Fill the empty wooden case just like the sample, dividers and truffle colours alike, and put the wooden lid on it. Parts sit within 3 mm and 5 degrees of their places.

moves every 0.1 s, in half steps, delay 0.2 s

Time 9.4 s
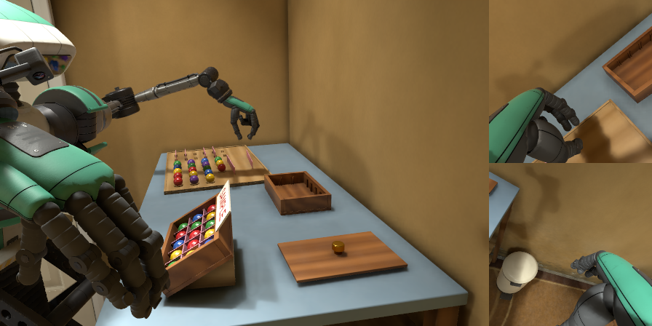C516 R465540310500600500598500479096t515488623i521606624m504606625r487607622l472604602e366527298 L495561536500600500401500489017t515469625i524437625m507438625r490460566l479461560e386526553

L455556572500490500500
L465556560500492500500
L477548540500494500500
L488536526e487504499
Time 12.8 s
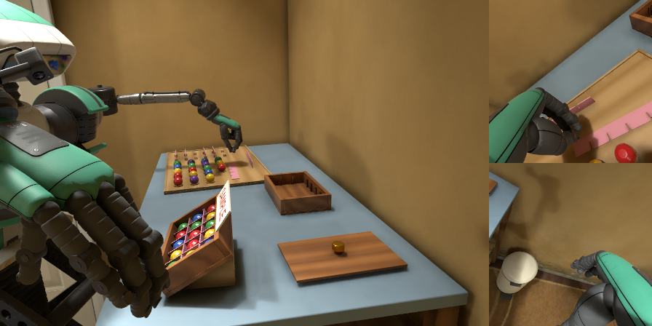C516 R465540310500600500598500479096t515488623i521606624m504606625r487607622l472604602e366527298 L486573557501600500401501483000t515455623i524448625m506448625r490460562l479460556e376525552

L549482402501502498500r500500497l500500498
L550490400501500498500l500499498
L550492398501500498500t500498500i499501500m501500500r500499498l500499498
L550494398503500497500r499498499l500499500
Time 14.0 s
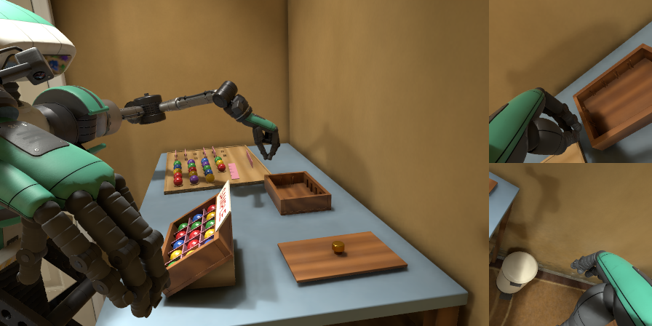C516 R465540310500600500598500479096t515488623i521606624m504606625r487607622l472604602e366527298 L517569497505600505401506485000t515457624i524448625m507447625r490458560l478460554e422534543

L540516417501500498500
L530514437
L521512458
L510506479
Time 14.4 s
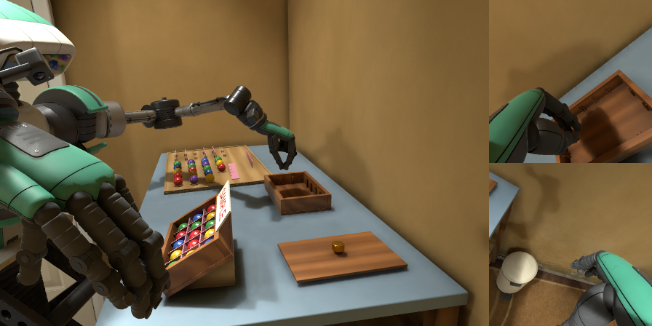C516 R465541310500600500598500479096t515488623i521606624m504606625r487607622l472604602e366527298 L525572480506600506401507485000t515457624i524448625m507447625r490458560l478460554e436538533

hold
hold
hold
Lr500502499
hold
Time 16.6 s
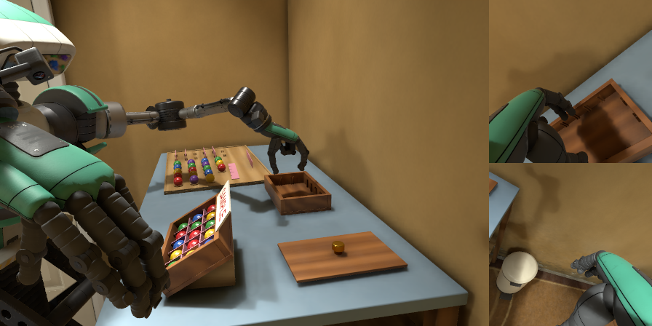C516 R465540310500600500598500479096t515488623i521606624m504606625r487607622l472604602e366527298 L527572478507600506401507485059t515490624i524416626m507416625r490460566l478461560e438538531

Lt500505501i498494501m499511496
Lt500512501i495486501m498529482
Lt500518499i494485499m499536465
Lt501516498i494486497m500526459
Li496493497m501513472
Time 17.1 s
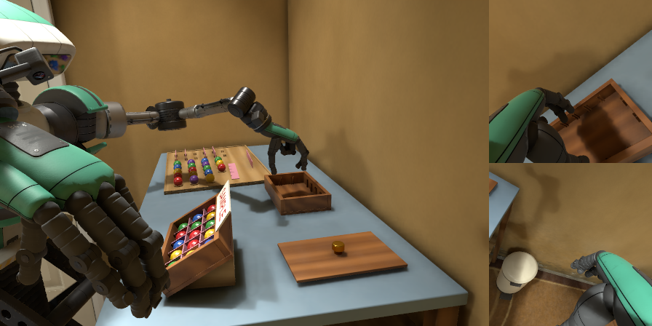C516 R465540310500600500598500479096t515488623i521606624m504606625r487607622l472604602e366527298 L527572477507600506401507485064t515502625i519402626m505444607r490460566l478461560e438538531

Lt500505499m501504488
Lm501502493
Lm500500495
hold
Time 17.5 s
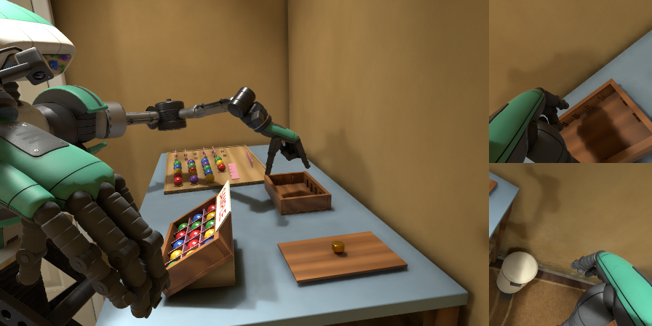C516 R465540310500600500598500479096t515488623i521606624m504606625r487607622l472604602e366527298 L527572478507600506401507485070t515512623i516399625m506457579r490460566l478461560e438538531

L494496508t500495501i500504500
L485492522t500490501i500509500
L473490543t500488501i500509500
L462488564498502500500t500488499
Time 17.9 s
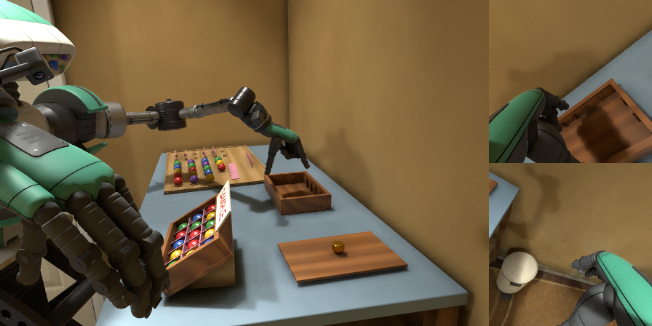C516 R465541310500600500598500479096t515488623i521606624m504606625r487607622l472604602e366527298 L525571479507600506401507485062t515507624i516404627m506456575r490460566l478461560e437538532

L452490577499502502500t500489494i500507491
L447490582497502503500t500488486i500510485
L447494582497502505500t500489484i500511483
L447496582t501490488i501509489
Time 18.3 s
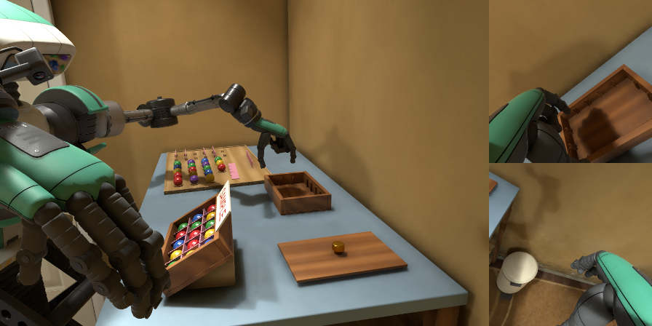C516 R465540310500600500598500479096t515488623i521606624m504606625r487607622l472604602e366527298 L516569493506600505401507486039t516491619i516417618m506456575r490460566l478461560e424535542

L449500582499502502500t500494494i500503496
L449504582499502502500t500497498i500503499
L449508582497502505500t500497499i500501500
L449514580i500503499m500500499r500500499l500500499e418484519
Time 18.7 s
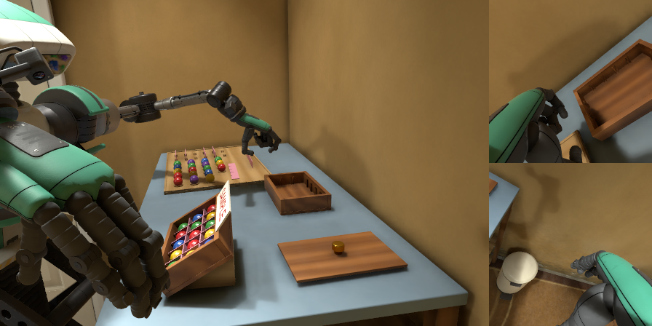C516 R465540310500600500598500479096t515488623i521606624m504606625r487607622l472604602e366527298 L507569508505600504401505487026t516482607i516425608m506456575r490460566l478461560e406531550

L451524579497502503500t500499500i500502500m501500500r500499500l501500500e419486513
L452534577i500501500e424486508
L454544575499500504500t500498500i500503500m500500499r500500499l500500499e435482503
L458548567499500504500t501500500i500501500m499500500r500500501l500501500
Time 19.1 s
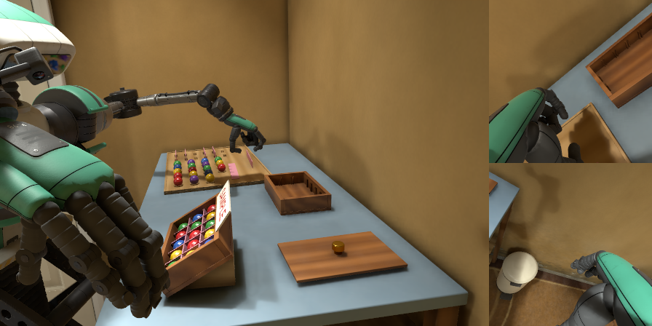C516 R465540310500600500598500479096t515488623i521606624m504606625r487607622l472604602e366526298 L497573524503600502401503488023t516480606i517427607m506456574r490460566l479461559e390527553

L464546558499502502500t500499500i500502500m500500499r500500499l500500499
L473538543t501499500i500499500m500500501r500500501l500500501
L482526529t500499500
L493512512i500499500
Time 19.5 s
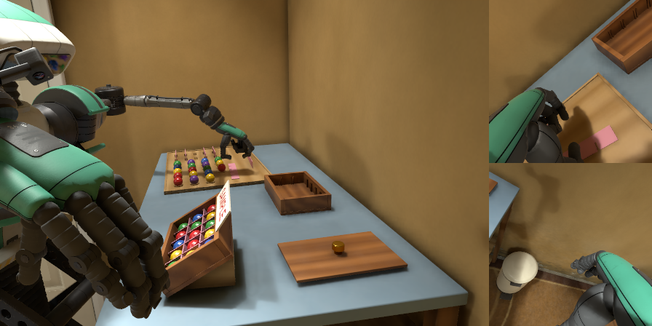C516 R465540310500600500598500479096t515488623i521606624m504606625r487607622l472604602e366526298 L488582537501600501401501489022t516479606i517429607m506456574r490460565l479461559e380524552

hold
hold
hold
hold
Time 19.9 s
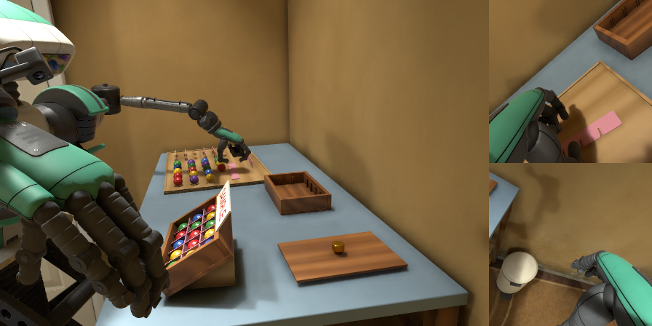C516 R465540310500600500598500479096t515488623i521606624m504606625r487607622l472604602e366526298 L487585539501600501401501489021t517478606i517428607m506456575r490460566l478461560e379524552

hold
L501498498
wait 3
L496516501
L496530499
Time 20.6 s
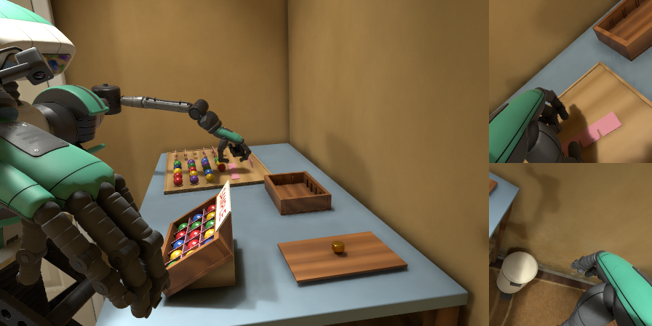C516 R465540310500600500598500479096t515488623i521606624m504606625r487607622l472604602e366526298 L487584539501600501401501489021t517478606i517428607m506456575r490460566l478461560e379524552

L496538499
L498534499
L498528500
L498522500
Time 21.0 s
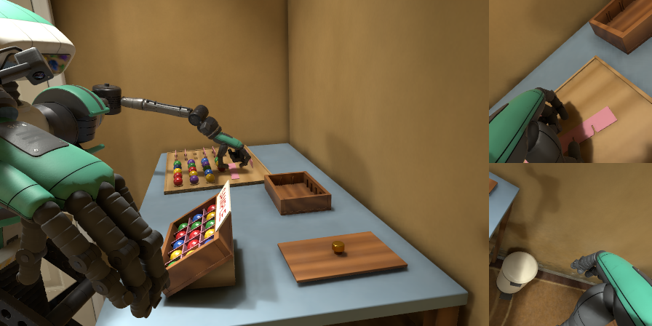C516 R465540310500600500598500479096t515488623i521606624m504606625r487607622l472604602e366526298 L486591539501600501401501489021t517478606i517428607m506456575r490460566l478461560e380524552

L498512500
hold
hold
hold
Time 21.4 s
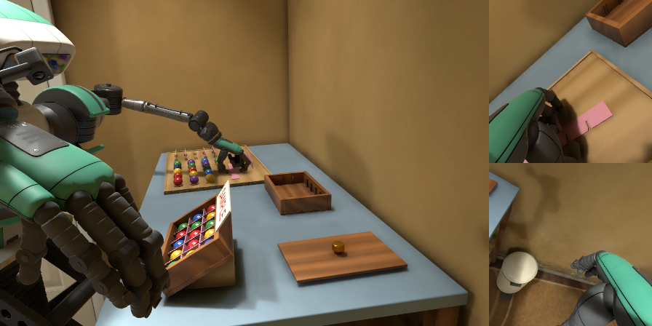C516 R465540310500600500598500479096t515488623i521606624m504606625r487607622l472604602e366526298 L486594539501600501401501489021t517478606i517428607m506456575r490460566l478461560e380524552

L500500500
L500502500
hold
L500502500
L500502500
L500504500
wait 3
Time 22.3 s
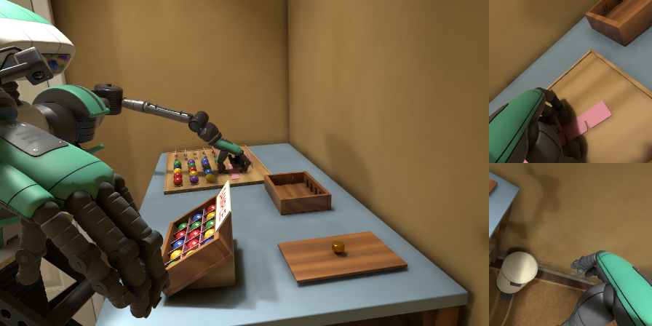C516 R465540310500600500598500479096t515488623i521606624m504606625r487607622l472604602e366526298 L486594539501600501401501489021t516478606i517428607m506456575r490460566l478461560e381524552

Lt501495500i501505500
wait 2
L500502500i500504501
Li500504501
Lt500498501i500504501
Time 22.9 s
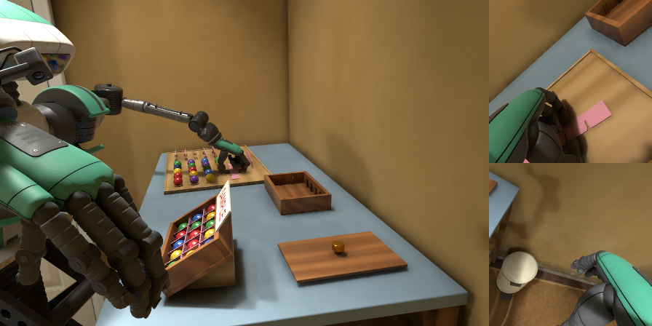C516 R465540310500600500598500479096t515488623i521606624m504606625r487607622l472604602e366526298 L486595539501600501401501489014t517474606i518433607m506456575r490460566l478461560e381524552

Lt500497500i500505500
L498502500t500499500i500501500
Lt500499499i500502499m500500499r500500499l500500499
Lt500497498i501504498m500500497r500500497l501500497
hold
Lt500496499i501505499m500500497r500500497
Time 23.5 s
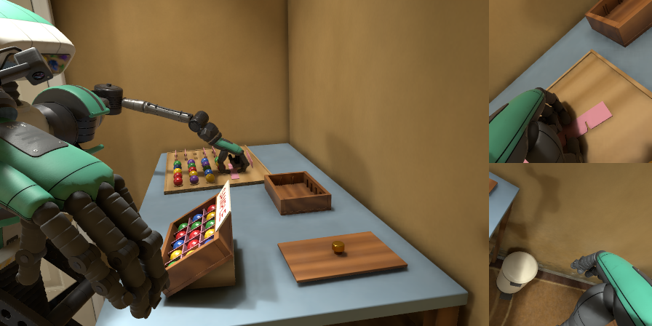C516 R465540310500600500598500479096t515488623i521606624m504606625r487607622l472604602e366526298 L486594538501600501401501489012t517472606i518436608m506456574r490460566l478461559e381524552

Lt500497499i501505498m500500497r500500497l500500498
Lm500500497l500500498
Lm500500497r500500497l500500498
Lm500500497r500500497l500499498
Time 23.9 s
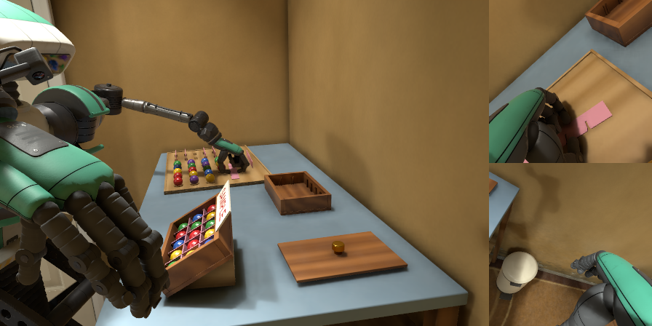C516 R465540310500600500598500479096t515488623i521606624m504606625r487607622l472604602e366526298 L486594539501600501401501489011t518472607i518435608m506456570r490460562l479461556e381524552

hold
Lm500500497r499499498l500499498
hold
hold
Lm500499499r500498499l500499499
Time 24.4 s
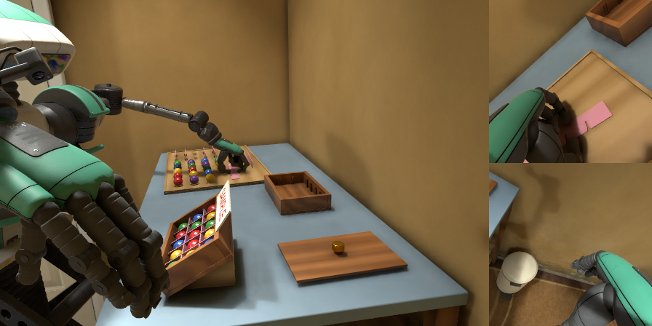C516 R465540310500600500598500479096t515488623i521606624m504606625r487607622l472604602e366526298 L486594539501600501401501489011t518472607i518435608m506456565r490459558l478459553e381524552

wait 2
L500486500
L500470500
L502446500
L508434500499498502500
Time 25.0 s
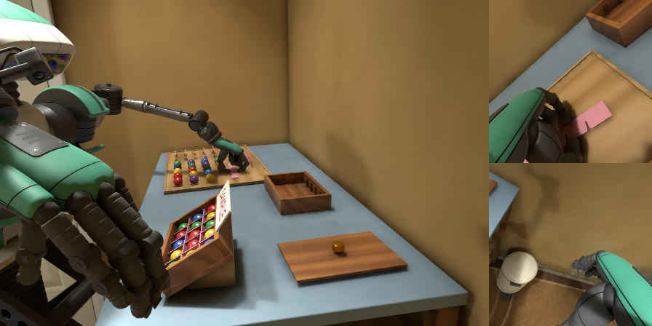C516 R465540310500600500598500479096t515488623i521606624m504606625r487607622l472604602e366526298 L486592539501600501401501489012t518472607i518435608m506455564r490457557l478459552e380524552

L533434502499496502500
L563448506498494500500
L587480510500494500500
L597510512500494500500
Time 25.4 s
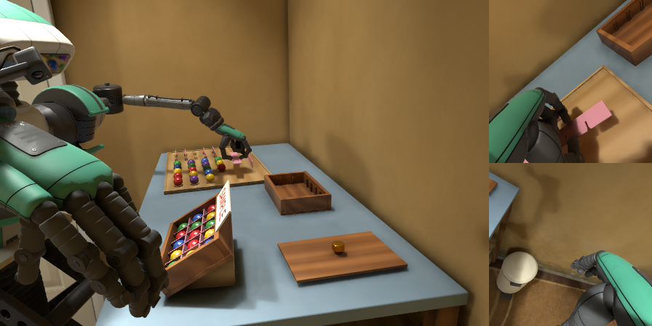C516 R465540310500600500598500479096t515488623i521606624m504606625r487607622l472604602e366526298 L492580539500600500401500487012t518472607i518435608m506455564r490457557l478459552e385525553

L591530511500494500500
L578532508500494500500
L559528507
L540520505
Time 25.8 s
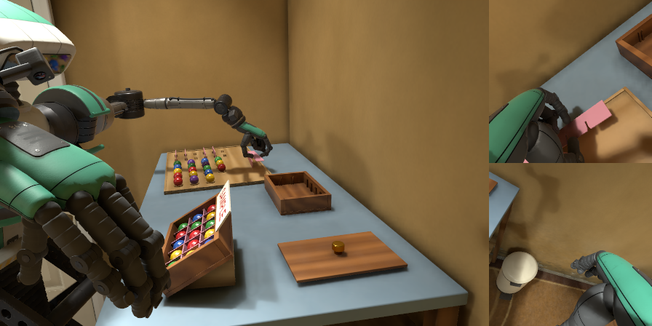C516 R465540310500600500598500479096t515488623i521606624m504606625r487607622l472604602e366526298 L510584542499600499402499483012t518472607i518435608m506455564r490457557l478459552e403530551

L521510503
L507504503
hold
hold
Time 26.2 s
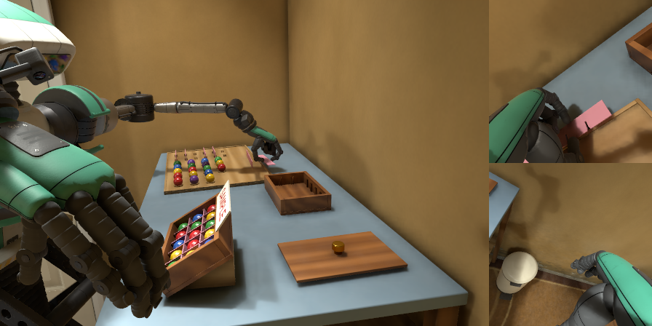C516 R465540310500600500598500479096t515488623i521606624m504606625r487607622l472604602e366526298 L516586542499600499402499482012t518472607i518435608m506455564r490457557l478459552e408532549

hold
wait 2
L499500502
hold
hold
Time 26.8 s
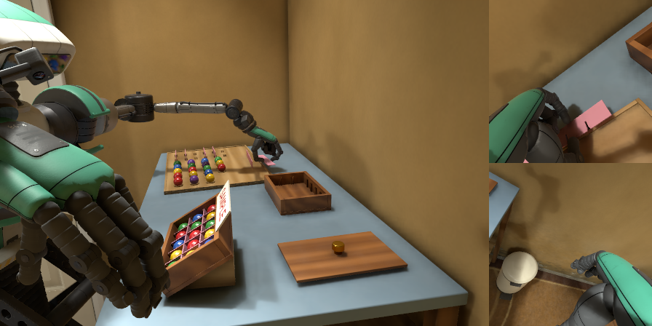C516 R465540310500600500598500479096t515488623i521606624m504606625r487607622l472604602e366526298 L516586542499600500402499482012t518472607i518435608m506455564r490457557l478459552e408532550

hold
L498512499
L498526499
L498532499
L500526500
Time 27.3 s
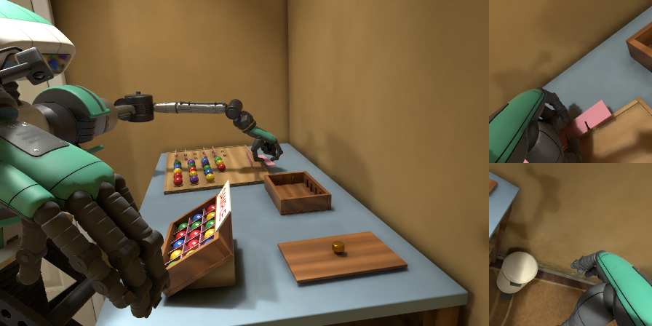C516 R465540310500600500598500479096t515488623i521606624m504606625r487607622l472604602e366526298 L516588542499600500402499482012t518472607i518435608m506455564r490457557l478459552e408532550

L500520500
L498518500
hold
hold
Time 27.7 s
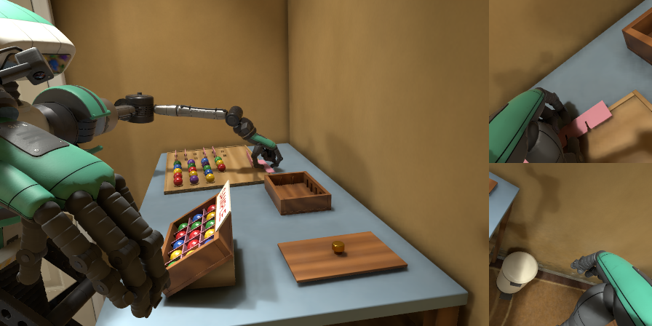C516 R465540310500600500598500479096t515488623i521606624m504606625r487607622l472604602e366526298 L515593542499600500402499482012t518472607i518435608m506455564r490457557l478459552e408533549

L500506500
hold
L500500500
hold
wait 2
